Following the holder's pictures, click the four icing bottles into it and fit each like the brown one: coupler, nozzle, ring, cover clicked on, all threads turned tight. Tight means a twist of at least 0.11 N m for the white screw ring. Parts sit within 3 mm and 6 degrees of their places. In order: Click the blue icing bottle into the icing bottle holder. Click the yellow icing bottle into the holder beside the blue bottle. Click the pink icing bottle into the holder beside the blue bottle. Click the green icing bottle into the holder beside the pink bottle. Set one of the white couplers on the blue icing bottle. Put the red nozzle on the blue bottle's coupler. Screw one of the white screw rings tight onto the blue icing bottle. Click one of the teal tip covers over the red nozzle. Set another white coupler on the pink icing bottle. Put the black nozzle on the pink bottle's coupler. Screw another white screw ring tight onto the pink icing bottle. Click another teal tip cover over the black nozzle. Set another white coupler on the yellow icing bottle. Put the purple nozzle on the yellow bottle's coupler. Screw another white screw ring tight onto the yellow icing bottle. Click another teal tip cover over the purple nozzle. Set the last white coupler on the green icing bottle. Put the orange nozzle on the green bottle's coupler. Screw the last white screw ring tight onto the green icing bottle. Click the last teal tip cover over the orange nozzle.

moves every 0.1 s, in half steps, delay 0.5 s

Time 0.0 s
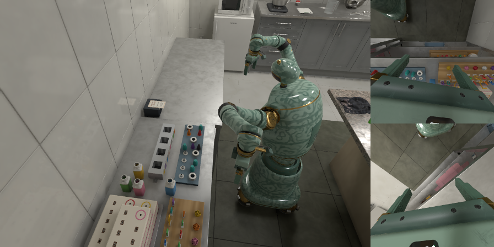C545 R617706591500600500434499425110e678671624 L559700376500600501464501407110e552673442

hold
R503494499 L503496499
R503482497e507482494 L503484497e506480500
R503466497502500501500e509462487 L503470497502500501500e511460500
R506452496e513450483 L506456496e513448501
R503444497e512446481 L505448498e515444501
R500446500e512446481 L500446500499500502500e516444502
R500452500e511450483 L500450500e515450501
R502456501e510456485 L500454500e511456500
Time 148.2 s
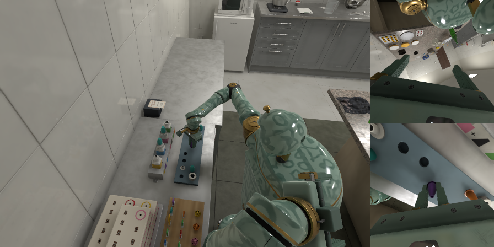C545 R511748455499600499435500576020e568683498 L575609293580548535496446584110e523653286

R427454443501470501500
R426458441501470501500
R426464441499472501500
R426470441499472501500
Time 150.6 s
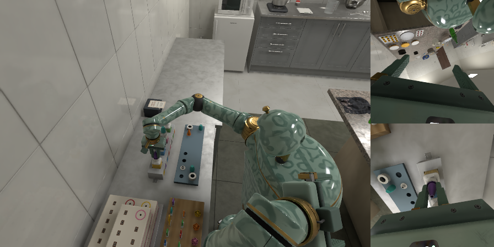C545 R464729419500600499401500515020e518679467 L574609293580548535496446584110e523653286

hold
hold
R503488500
R501468499
R501442499
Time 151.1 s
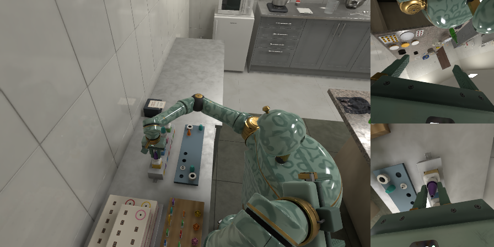C545 R464729419500600499401500515036e518679467 L574609293580548535496446584110e523653286

R503414500500498500500
R524424493500490500520
R561468482500480500500
R585512478500472500500
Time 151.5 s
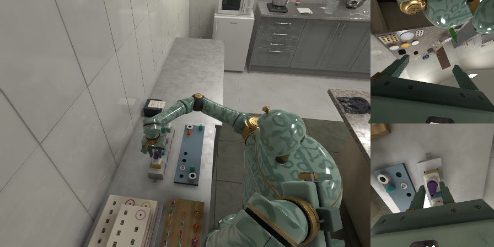C545 R464727419500600499401500515036e518677467 L574609293580548535496446584110e523653286

R589538477500470500500
R588552475501470499500
R588558475500470497500
R585560475499470499500
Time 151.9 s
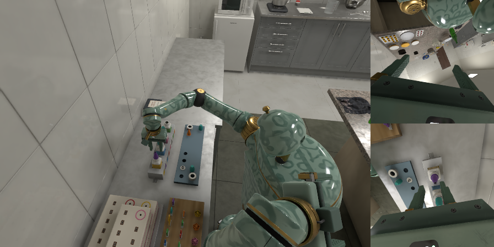C545 R468713418500600499400500510054e519671467 L574609293581548535496446584110e523653286

R584564477499470499500
R581566477499470499500
R577566478499470499500
R564558482500472500500
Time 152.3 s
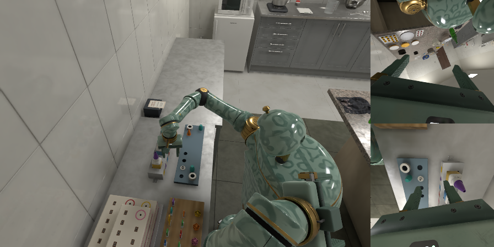C545 R489723412499600500401499485056e524676474 L574609293580548535496446584110e523653286

R543544489500476500500
R524526493499484499500
hold
R503500500501498499500
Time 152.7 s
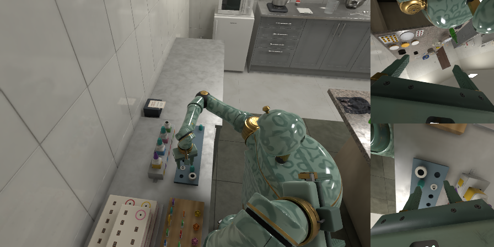C545 R505738407499600499407499463056e526683476 L574609293580548535496446584110e523653286

hold
R500500500500500500500
R500512500
R500536500
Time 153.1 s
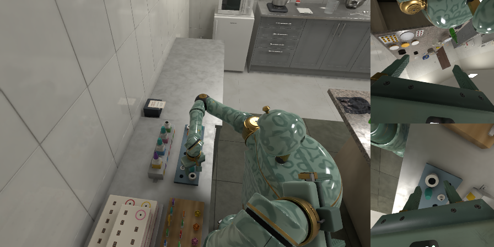C545 R512744405500600499412499452056e526686476 L574609293580548535496446584110e523653286

R501550501
R501548501
R500536500
R501520499
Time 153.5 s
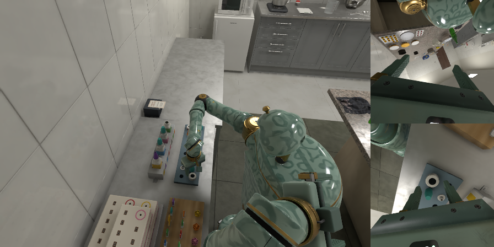C545 R511745405500600499412500452056e526686476 L574609293580548535496446584110e523653286

R501508499
hold
hold
R501498501500500500477
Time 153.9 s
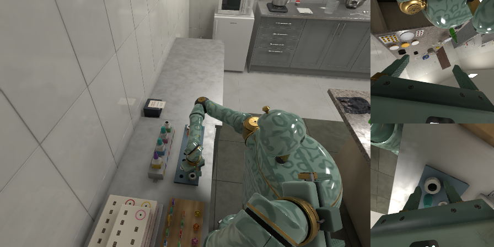C545 R511755405500600499412500452056e526691475 L574609293580548535496446584110e523653286

hold
hold
hold
R500496500
R500480500
